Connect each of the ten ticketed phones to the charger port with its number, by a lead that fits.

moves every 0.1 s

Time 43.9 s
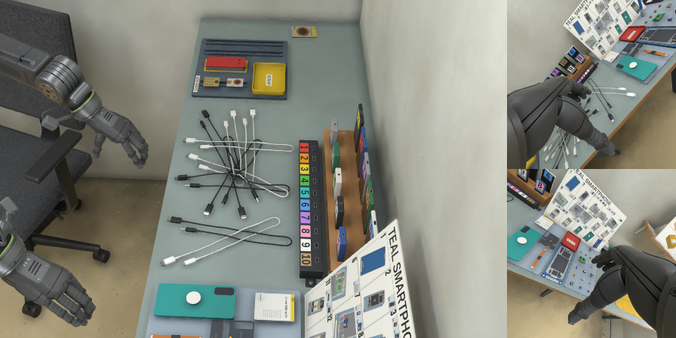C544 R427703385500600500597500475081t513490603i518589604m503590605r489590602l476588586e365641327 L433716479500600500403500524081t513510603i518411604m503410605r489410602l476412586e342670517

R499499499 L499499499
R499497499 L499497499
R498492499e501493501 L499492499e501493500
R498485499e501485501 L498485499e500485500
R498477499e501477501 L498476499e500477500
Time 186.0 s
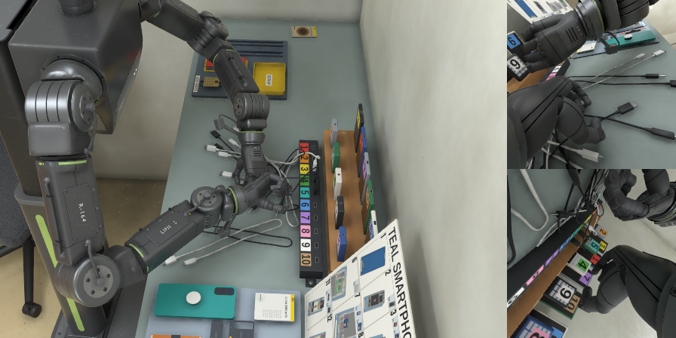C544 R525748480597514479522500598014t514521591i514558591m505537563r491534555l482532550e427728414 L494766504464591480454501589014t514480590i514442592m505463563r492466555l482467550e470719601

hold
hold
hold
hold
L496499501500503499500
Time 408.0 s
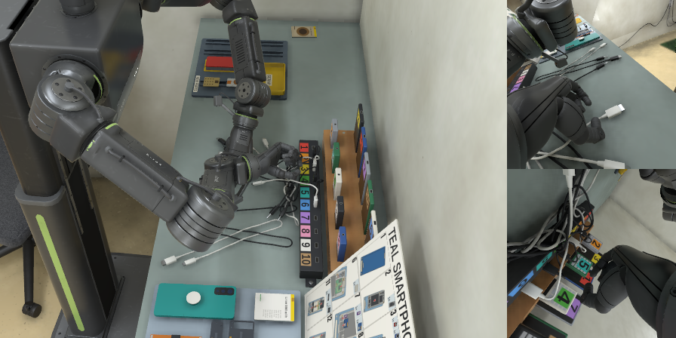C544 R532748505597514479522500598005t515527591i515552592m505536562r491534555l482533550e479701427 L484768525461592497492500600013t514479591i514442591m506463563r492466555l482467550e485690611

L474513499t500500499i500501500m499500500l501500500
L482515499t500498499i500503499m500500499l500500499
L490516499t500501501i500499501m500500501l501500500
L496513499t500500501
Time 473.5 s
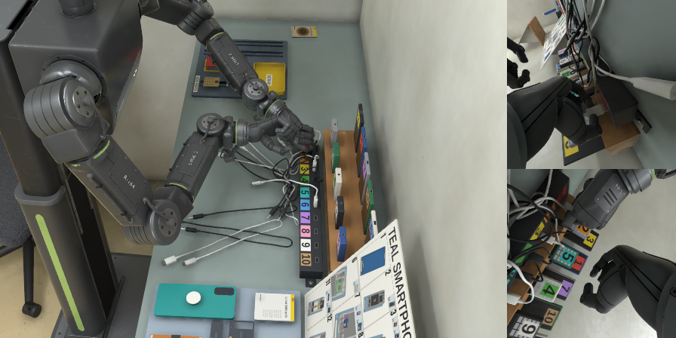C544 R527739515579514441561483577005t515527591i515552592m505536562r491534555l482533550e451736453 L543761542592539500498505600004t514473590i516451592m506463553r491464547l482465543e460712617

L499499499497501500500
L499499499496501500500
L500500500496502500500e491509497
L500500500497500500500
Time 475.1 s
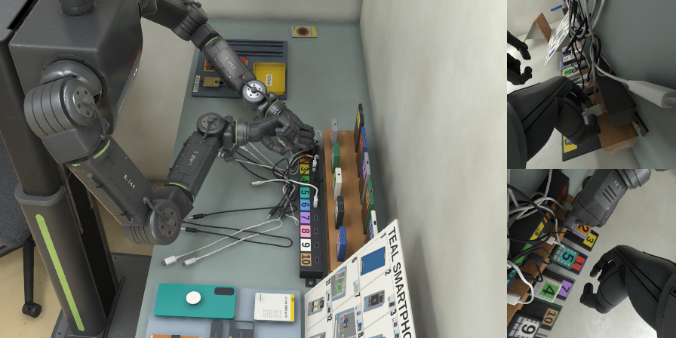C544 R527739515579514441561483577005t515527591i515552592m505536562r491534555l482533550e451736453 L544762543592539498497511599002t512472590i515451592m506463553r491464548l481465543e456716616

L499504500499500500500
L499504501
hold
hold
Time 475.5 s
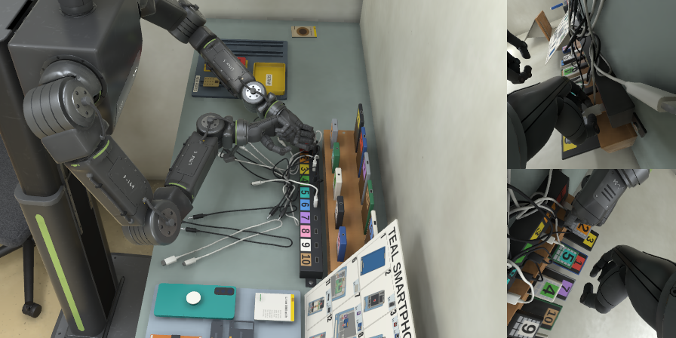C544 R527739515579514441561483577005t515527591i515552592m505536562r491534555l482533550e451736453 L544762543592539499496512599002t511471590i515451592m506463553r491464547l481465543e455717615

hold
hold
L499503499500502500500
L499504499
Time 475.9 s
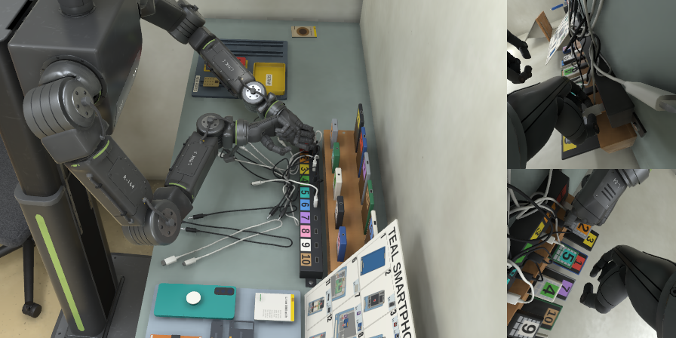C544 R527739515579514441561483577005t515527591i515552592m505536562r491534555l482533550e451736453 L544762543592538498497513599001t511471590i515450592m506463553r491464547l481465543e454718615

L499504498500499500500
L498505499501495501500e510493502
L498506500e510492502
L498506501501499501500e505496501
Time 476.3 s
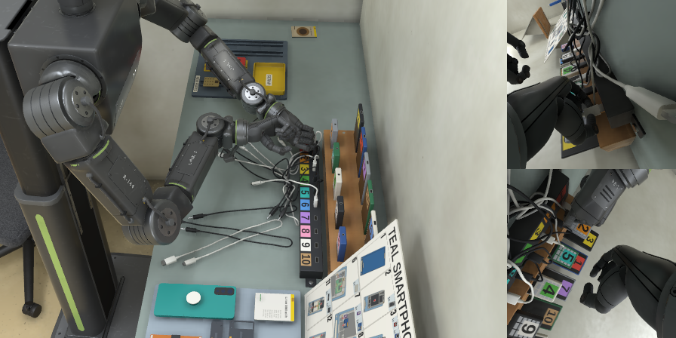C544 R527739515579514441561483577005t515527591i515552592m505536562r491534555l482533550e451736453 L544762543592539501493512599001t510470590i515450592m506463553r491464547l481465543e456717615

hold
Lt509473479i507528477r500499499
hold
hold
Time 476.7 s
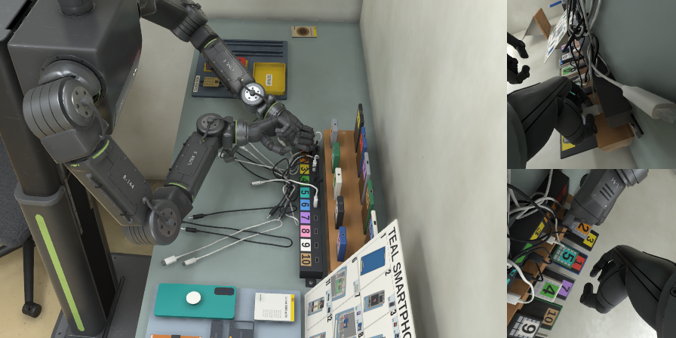C544 R527739514579514441561483577005t515527591i515552592m505536562r491534555l482533550e451736453 L544763543592539500494512599001t508469590i515449592m506463553r491464547l481465543e456716615

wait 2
L499503500
L499501500
L499501499
hold
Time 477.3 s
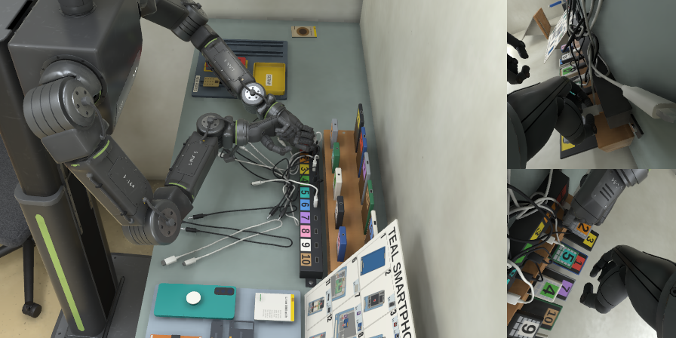C544 R527739515579514441561483577005t515527591i515552592m505536562r491534555l482533550e451736453 L544763543592539500494512599001t508469590i515449592m506463553r491463547l481465543e456716615

L499501499500498500500
L499502500500496500500
L499502500501495500500
L499502500501494500500
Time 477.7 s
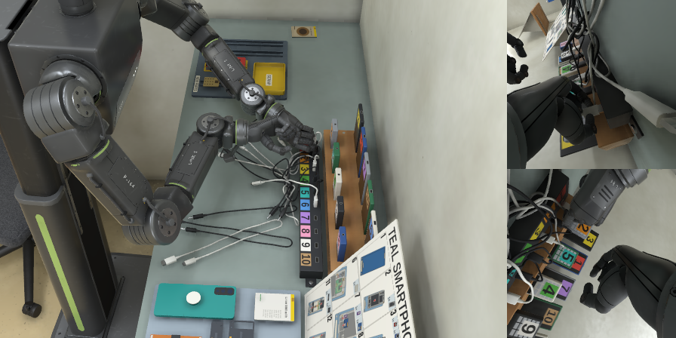C544 R527739515579514441561483577005t515527591i515552592m505536562r491534555l482533550e451736453 L544763543592539503491513599000t508469590i515449592m506463553r491463547l481465543e457716615

L499503500501494500500
L499503500500495500500
L499503500500499500500
L499503501501503500500
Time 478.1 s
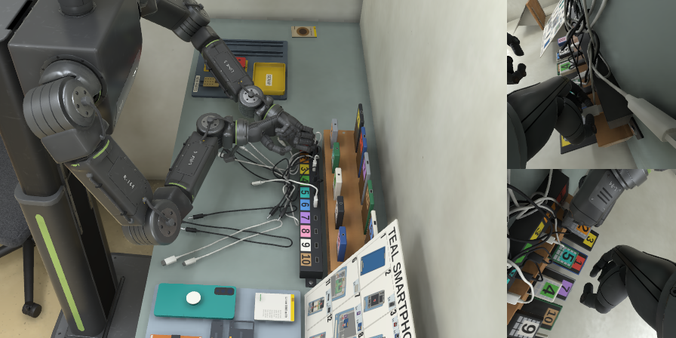C544 R527739515579514441561483577005t515527591i515552592m505536562r491534555l482533550e451736453 L543763543592539507487513598000t508469590i515449592m506463553r491463547l481465543e458716615

L500503501501507500500
L499503501501508500500
L499502501500509500500e493504500
L499503501500509500500e494504500
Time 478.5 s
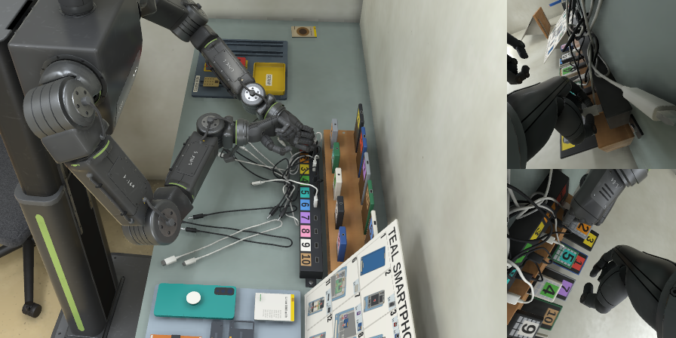C544 R527739515579514441561483577005t515527591i515552592m505536562r491534555l482533550e451736453 L544763543592539501494512599000t508469590i515449592m506463553r491463547l481465543e456716615

L499503501501509500500
L499503501501507500500
L499503500501502500500
L499503500501497500500e492510494
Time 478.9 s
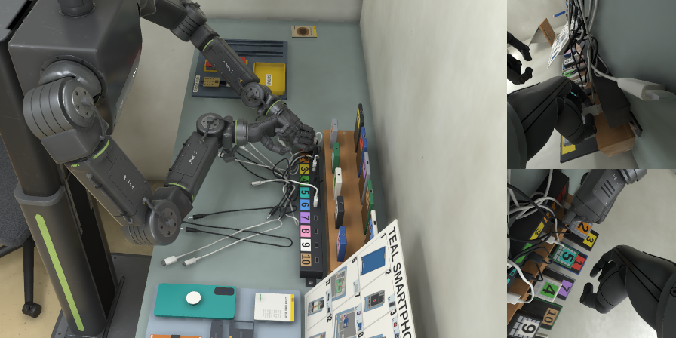C544 R527739514579514441561483577005t515527591i515552592m505536562r491534555l482533550e451736453 L544763543592539494502512599000t508469590i515449592m506463553r491463547l481465543e456716616

L499503499500493500500e494508494
L498504499500492500500
L499504500501494500500
hold
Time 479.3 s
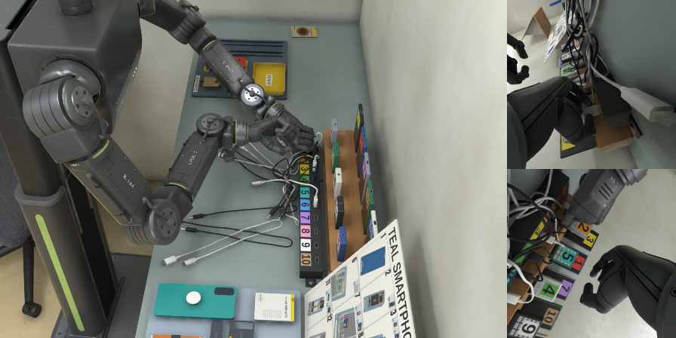C544 R527739514579514441561483577005t515527591i515552592m505536562r491534555l482533550e451736453 L544763543592539501494513599000t507468590i515449592m506463553r491463547l481465543e455718615

hold
hold
hold
L499502501499500501500
L499501500497500501500
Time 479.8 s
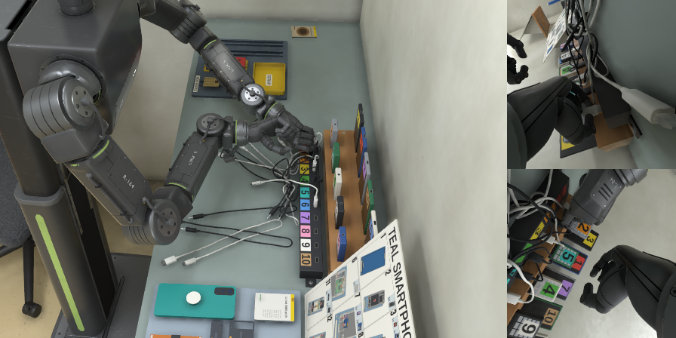C544 R527739514579514441561483577005t515527591i515552592m505536562r491534555l482533550e451736453 L544763543592539502493512599000t507468590i515449592m506463553r491463547l481465543e456717615

L499500500495500500500
L499500500494500500500
L499501500494500500500
L499502501494500500500e488512493
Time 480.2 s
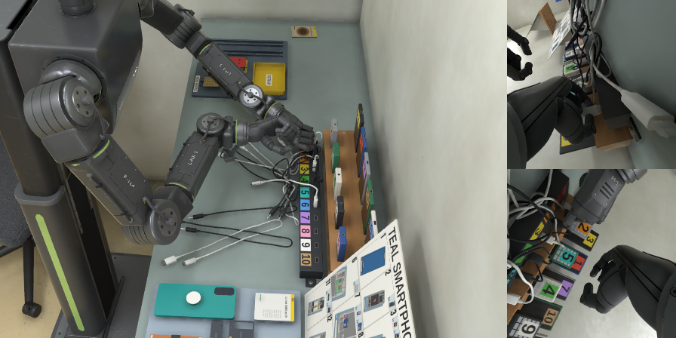C544 R527739515579514441561483577005t515527591i515552592m505536562r491534555l482533550e451736453 L544763543592540499493519598000t507469590i515449592m506463553r491463547l481465543e452720613

L499503500496498500500e489512492
L499503500498497500500
L499503500499500500500
L499503500500504500500e508493505
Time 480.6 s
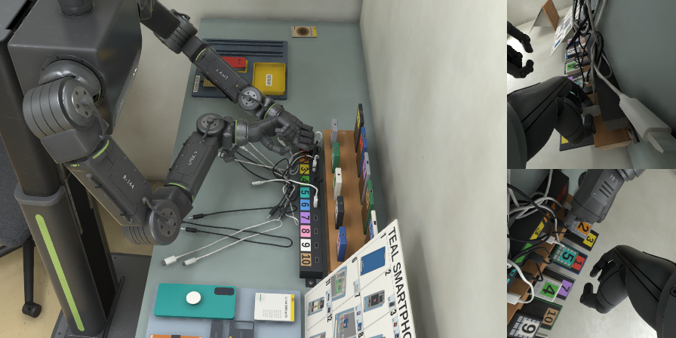C544 R527739514579514441561483577005t515527591i515552592m505536562r491534555l482533550e451736453 L544763543592539499492523597000t507468590i515449592m506463553r491463547l481465543e449723611

Le503497502
L499504500501501500500
hold
hold
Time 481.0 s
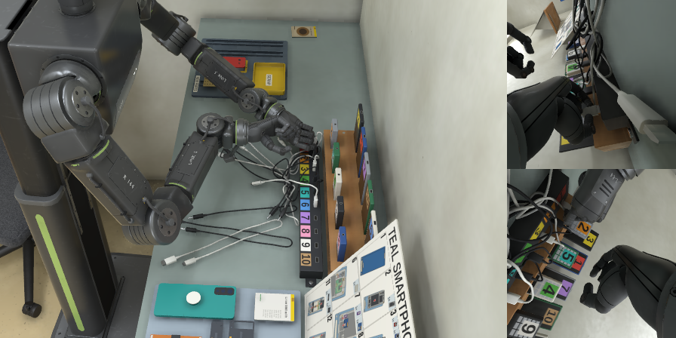C544 R527739515579514441561483577005t515527591i515552592m505536562r491534555l482533550e451736453 L544763543592539497493522597000t507468590i515449592m506463553r491463547l481465543e448724611

L499503501
hold
hold
L499501497501499501500
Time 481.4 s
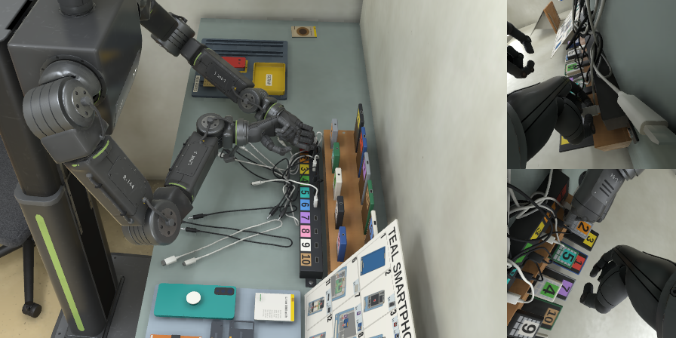C544 R527739514579514441561483577005t515527591i515552592m505536562r491534555l482533550e451736453 L544763543592539498493522597000t507468590i515449592m506463553r491463547l481465543e447725610

L498499498501498502500e474525474
L497498498501497503500e464534461
L496499501502495503500
L496501502502494502500
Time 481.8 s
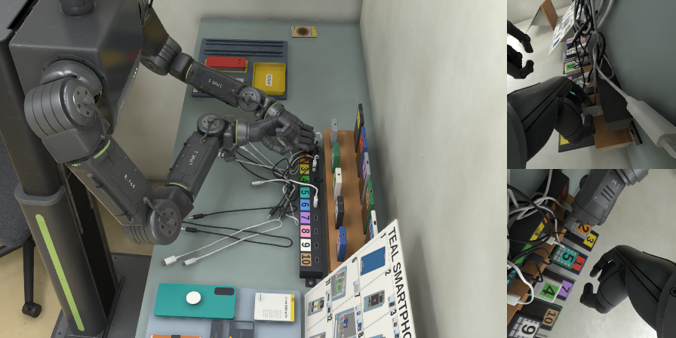C544 R527739515579514441561483577005t515527591i515552592m505536562r491534555l482533550e451736453 L543763543591542501489521597000t507468590i515449592m506463553r491463547l481465543e438734600

L497502503501493501500i507529475
L498502502501492500500
L498503502500492500500
L498503502500497500500
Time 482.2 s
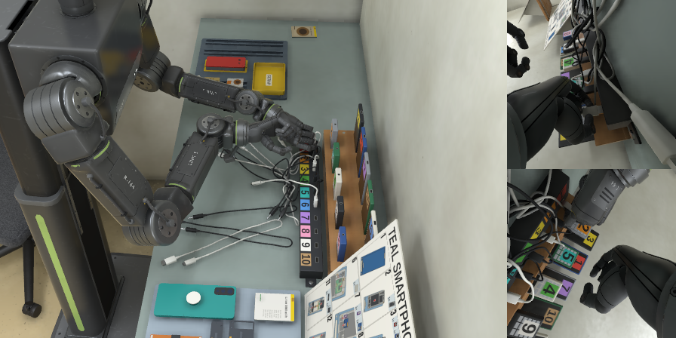C544 R527739514579514441561483577005t515527591i515552592m505536562r491534555l482533550e451736453 L543763543590542508482520596000t507468590i515449592m506463553r491463547l481465543e432739589

L498504503500501500500
L498504503501503500500
hold
hold
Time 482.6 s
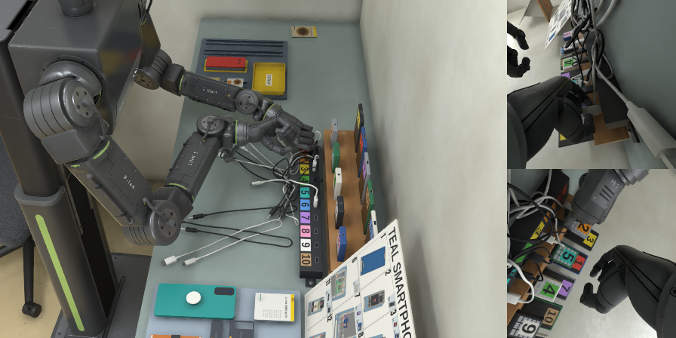C544 R527739514579514441561483577005t515527591i515552592m505536562r491534555l482533550e451736453 L543763543590542507483521596000t507467590i515448592m506463553r491463547l481465543e432738591

hold
L498502501500503501500t512476480i507530477
L499502501500505501500t512478482i507529479
L499501501500506500500t511479484i506528481
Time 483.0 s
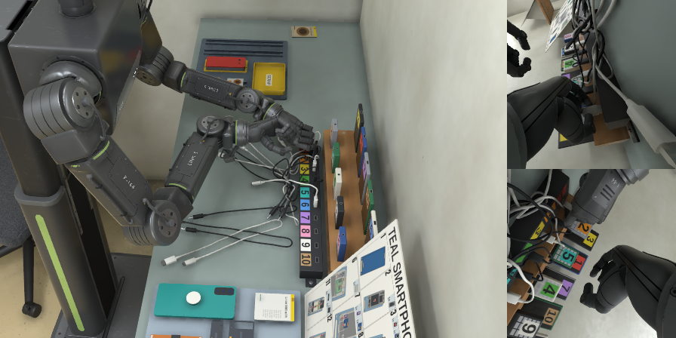C544 R527739514579514441561483577005t515527591i515552592m505536562r491534555l482533550e451736453 L543763543590543504486521597000t507468590i515448592m506463553r491463547l481465543e434737594

L499502501501507500500i506527481
L498502501501507500500t510480485i506526482e517484526
L499502501501507501500
L498502501500506501500t510481486i506525483
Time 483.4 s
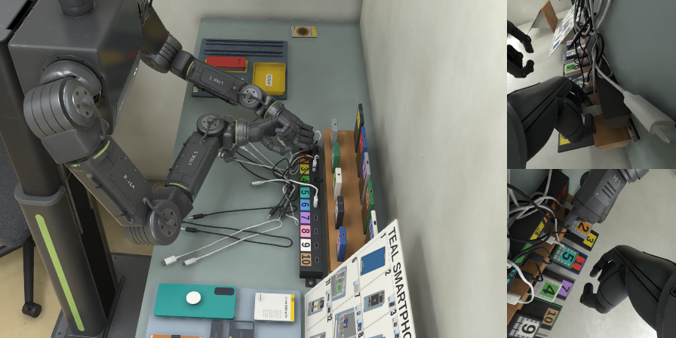C544 R527739514579514441561483577005t515527591i515552592m505536562r491534555l482533550e451736453 L543763543591542498493520598000t507468590i515449592m506463553r491463547l481465543e439733602

L499502501500506500500e513487516
L499502502501506500500
L499502501501507500500t509481487
L499503501501507501500
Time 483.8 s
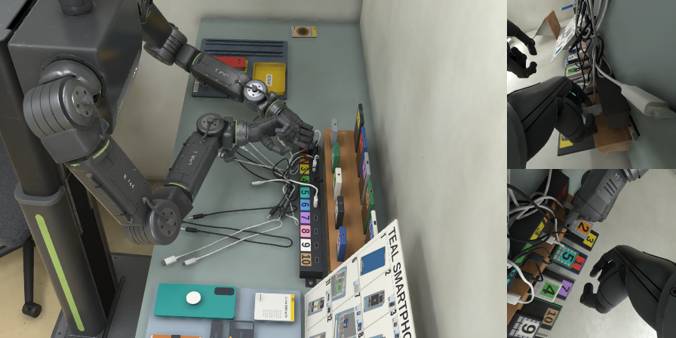C544 R527739515579514441561483577005t515527591i515552592m505536562r491534555l482533550e451736453 L543763543590542493498520598001t509469590i515448593m506463553r491463547l481465543e442729606

L499503501500506500500
L499503501500505500500
L499502501500504500500
hold
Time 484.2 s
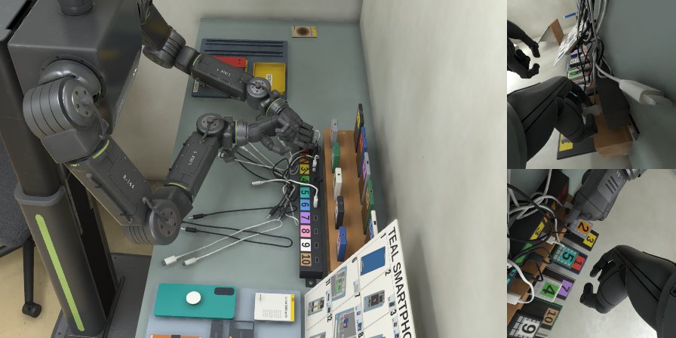C544 R527739514579514441561483577005t515527591i515552592m505536562r491534555l482533550e451736453 L543763543590542487505520598001t509469590i515449593m506463553r491463547l481465543e441731604

hold
hold
hold
hold
L500503500
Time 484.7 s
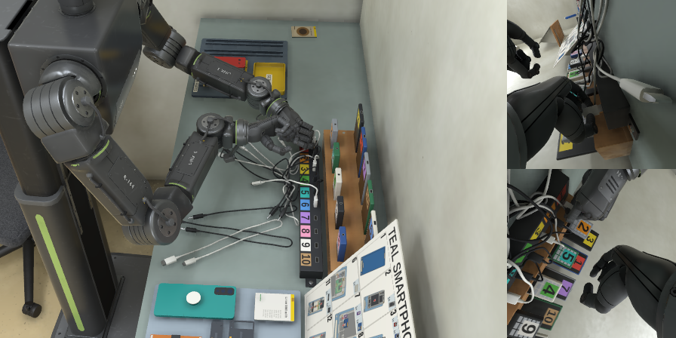C544 R527739514579514441561483577005t515527591i515552592m505536562r491534555l482533550e451736453 L543763543589543486505520598001t509469590i515449593m506463553r491463547l481465543e441731604

hold
hold
hold
L499501500
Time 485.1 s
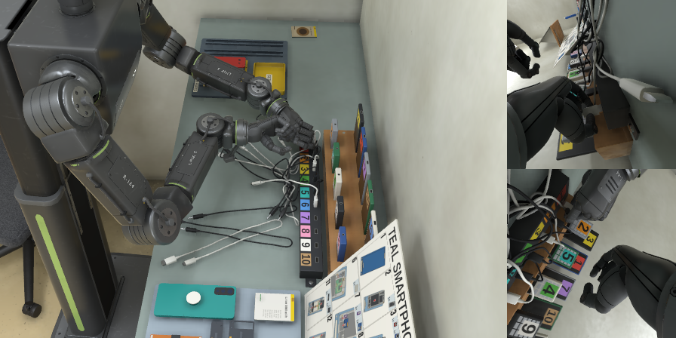C544 R527739515579514441561483577005t515527591i515552592m505536562r491534555l482533550e451736453 L543763543589542486505520598001t509469590i515449593m506463553r491463547l481465543e442731604

L499499500
L499497499
L499496499
hold
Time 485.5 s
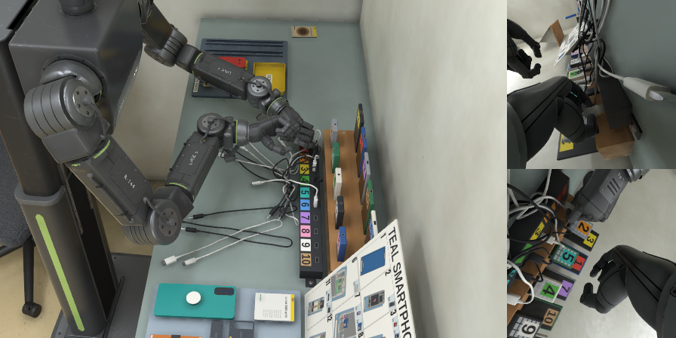C544 R528739515579514441561483577005t515527591i515552592m505536562r491534555l482533550e451736453 L543762543589543486505520598001t510470591i515450593m506463553r491463547l481465543e442730605

hold
hold
hold
L499499499502499500500
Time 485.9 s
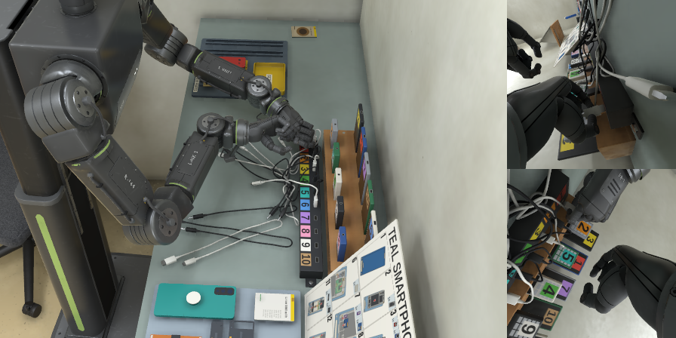C544 R527739515579514441561483577005t515527591i515552592m505536562r491534555l482533550e451736453 L543762543589543486505520598002t511471591i515451593m506463553r491463547l481465543e442730605

L499497497503497500500e505495507
L498494491504496498500i505522484e494509488
L498497495505493499500e477525465
L498499499506491500500t506482489i504518488e472529457
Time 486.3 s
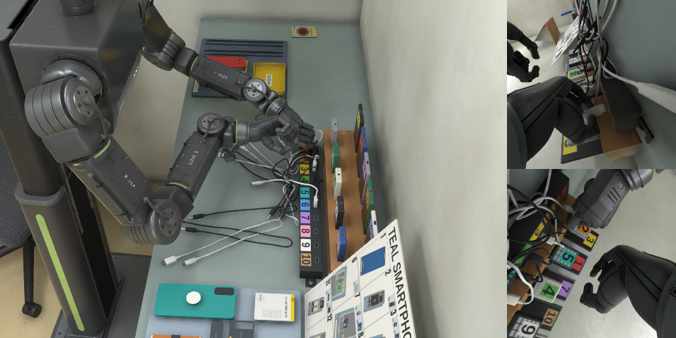C544 R527739515579514441561483577005t515527591i515552592m505536562r491534555l482533550e451736453 L543761542590542492501516599002t511471591i515451593m506463553r491463547l481465543e441732603

L498503503506491501500t506481488
Lt506480487i504520486
L500501501502497500500t504483490i503516490m500499499
Lt504488493i502512494
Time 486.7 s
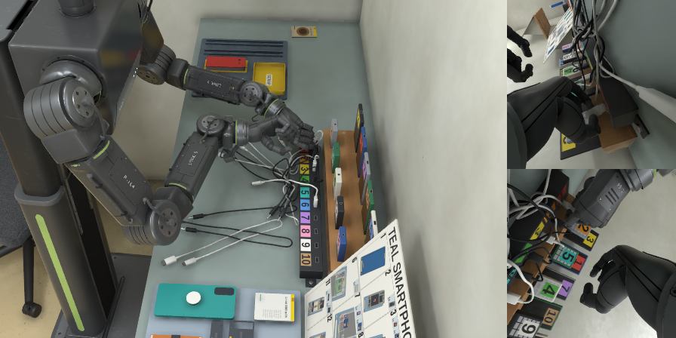C544 R527739515579514441561483577005t515527591i515552592m505536562r491534555l482533550e451736453 L543761543590543500494512599002t512472592i516452592m506462552r491463547l481465543e435737594

Lt504486491i503514492
Lt504483490i503516490
Lt504481488i503517488m500500501
Lt505479486i504518487
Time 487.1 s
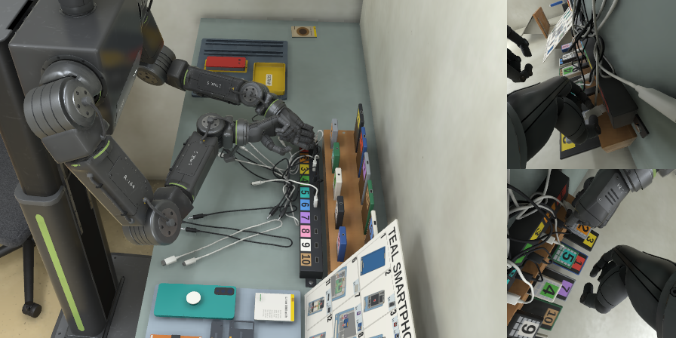C544 R527739515579514441561483577005t515527591i515552592m505536562r491534555l482533550e451736453 L543762543590543501494512599003t512473592i515453592m506462552r491463547l481465543e435737594

L498499500t505480487i504518488
L495498500t505483490i503514492
L492497501t504485491i502512494
L489496501500500501500t503489494i501508497m500500499
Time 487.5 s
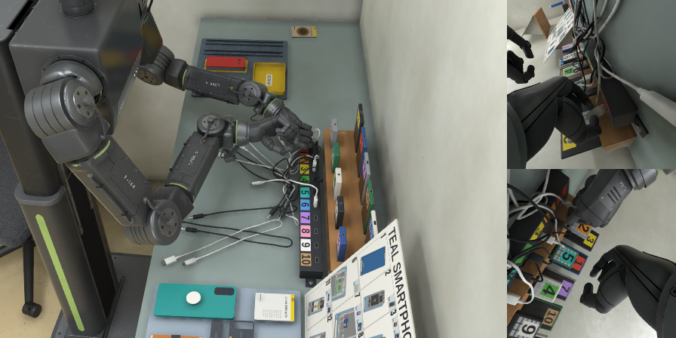C544 R527739515579514441561483577005t515527591i515552592m505536562r491534555l482533550e451736453 L542761543590543500494512599003t513473593i516454591m506462553r491463547l481465543e434737594

L487496502501501502500t503492495i501505498
L485497502501503503500i501504499m500501501r500500501
L482499503502504504500r500501501l501501501
L479500503502506505500t502492496m500501502
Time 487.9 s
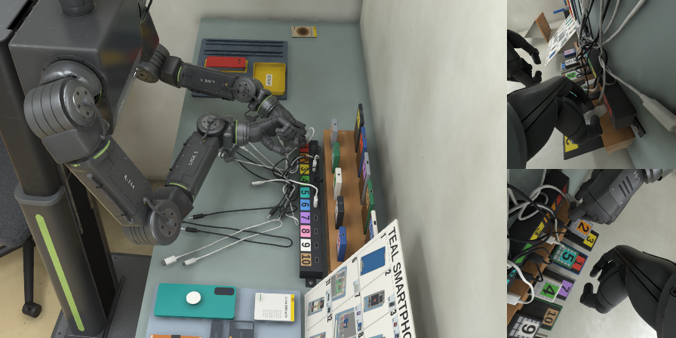C544 R527739515579514441561483577005t515527591i515552592m505536562r491534555l482533550e451736453 L537761544588547498497510599003t514474593i516454591m506463553r491464548l482465543e431737596

L478503504502506506500m500500502r500501501l501501502
L480505503502507506500t501492496r500500501
L486510502502506506500r500500501
L491515501502505505500t500496498m500500501r500500501e506493512
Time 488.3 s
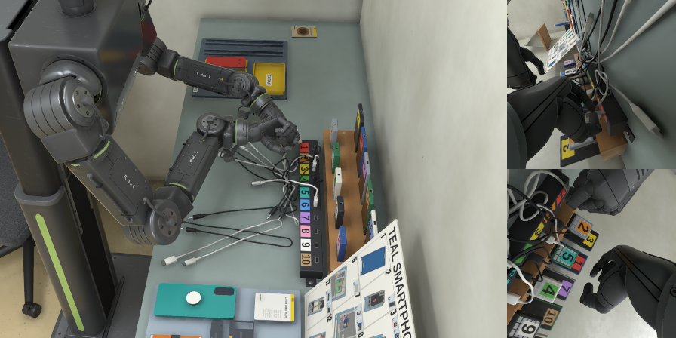C544 R527739515579514441561483577005t515527591i515552592m505536562r491534555l482533550e451736453 L531763545585553493503508600000t514470591i516455592m506463555r491464549l482466545e428734601

L496517500502504504500
L499516500502504502500t501496499i500502499
L499512500t501496499i500502499m500500499
L499506500501502501500t501496498i500503498r500500499l500500499
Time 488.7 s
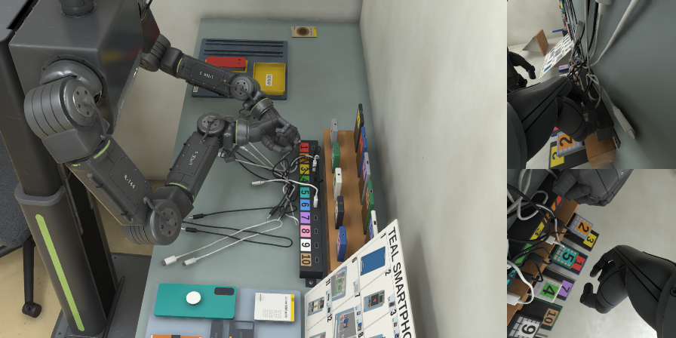C544 R527739515579514441561483577005t515527591i515552592m505536562r491534555l482533550e451736453 L530768545583555491507506600000t515467590i516458590m506463555r491465549l482466545e431733603

L499502499t501496498i501504498m500500498r500499498l500499499
Lt501495498i501505498
Lt501495498l500499499
Lm500500499r500500499
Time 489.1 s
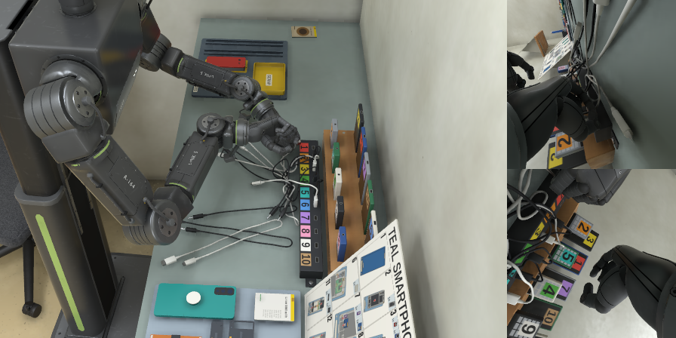C544 R527739515579514441561483577005t515527591i515552592m505536562r491534555l482533550e451736453 L530769545583556491507506600000t515467590i517458591m506463554r491464548l481465543e431733603

Lt501494497i501505497
L498500499i501505497
Li500505497
Lt501494497i498504498
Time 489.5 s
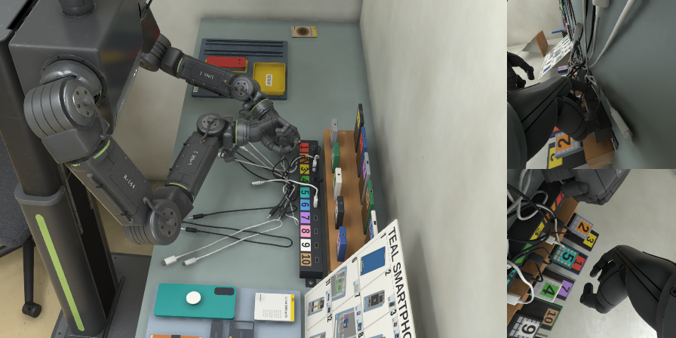C544 R527739515579514441561483577005t515527591i515552592m505536562r491534555l482533550e451736453 L530769545583556491507506600000t515466590i520460590m506463553r491464547l481465543e431733603

hold
hold
L496499500
L493500501i498505497
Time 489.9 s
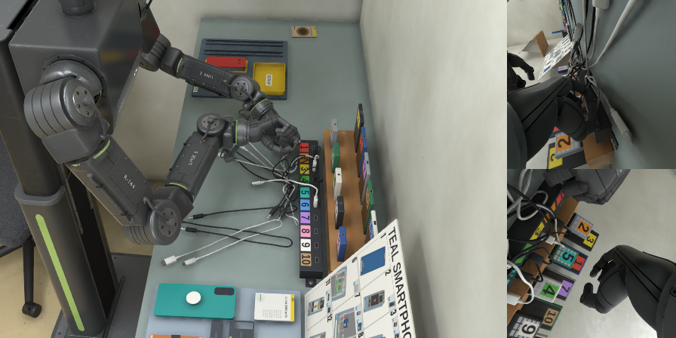C544 R527739515579514441561483577005t515527591i515552592m505536562r491534555l482533550e451736453 L530769545583556491507506600000t514466590i519459590m506463553r491464547l481465543e431733603

L489500501t501493497
L487500502
L486500502i498504498
L487500502
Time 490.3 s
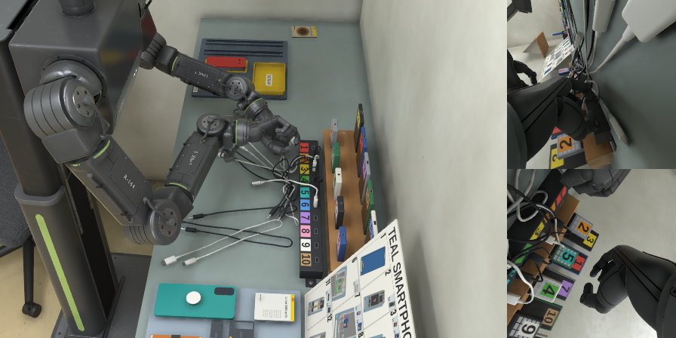C544 R527739515579514441561483577005t515527591i515552592m505536562r491534555l482533550e451736453 L526769546583556491507506600000t514465590i520460590m506463553r491464547l481465543e428732604

L485499502
L484499503
L481499504
L482498503
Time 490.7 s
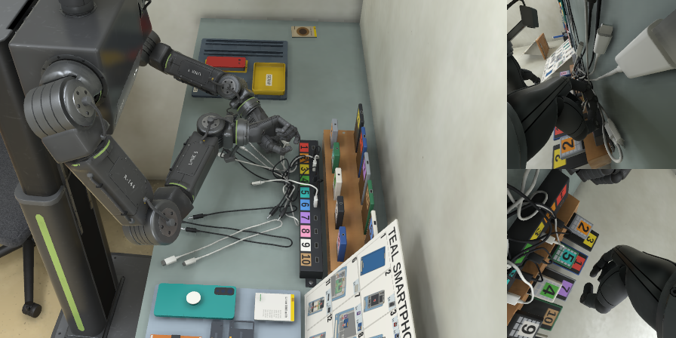C544 R527739515579514441561483577005t515527591i515552592m505536562r491534555l482533550e451736453 L521769547583556491507506600000t514465590i520460591m506463553r491464547l481465543e423731606

L486499502
Lt501498499i497500500
Lm500500501r500500501l501501501
Lt501499499m500500502r500501502l501501502
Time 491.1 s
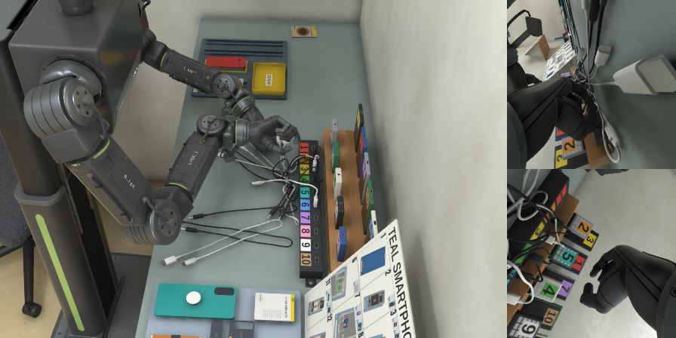C544 R527739515579514441561483577005t515527591i515552592m505536562r491534555l482533550e451736453 L518769548583556491507506600000t514466590i518458591m506463553r491464547l482465543e421729607

Lm500500503r500501503
Lr500500501
L499495500t500499499i500500499m500500502r500500502l500500501
L499489501i500498499m500501504l501501502
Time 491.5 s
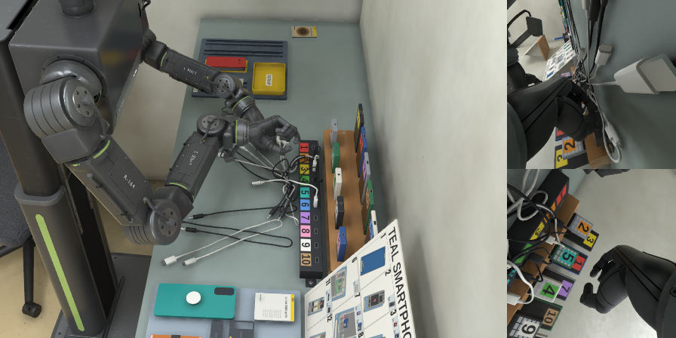C544 R527739515579514441561483577005t515527591i515552592m505536562r491534555l482533550e451736453 L518768548583556491507506600000t514467590i517457591m506463556r492465550l482466545e421729607

L500484501500500502500t500505500i500492500m500500505r500503504l500501502
L501483502501501506500t500507501i499490501m500500505r500502504
L501484502502501508500t500506501i499493501l500500501
L502488502502501509500t500505500i498495500l500500501
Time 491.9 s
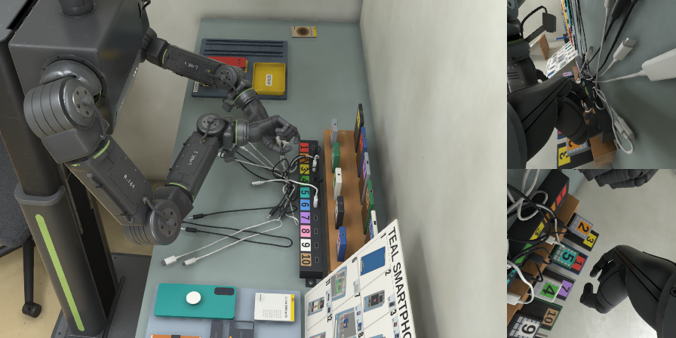C544 R527739515579514441561483577005t515527591i515552592m505536562r491534555l482533550e451736453 L518764548580560490508506600004t514472591i516448592m506463562r492467554l482467547e421729608

L502490502502501510500t500505500i499496500r500500501l500500501
L503491502503501512500t500503500i499498500l500500501
L503490503503502516500t500504500i499497500l500500501
L504489503504502519500t501501500i500499500r500499501l500500501
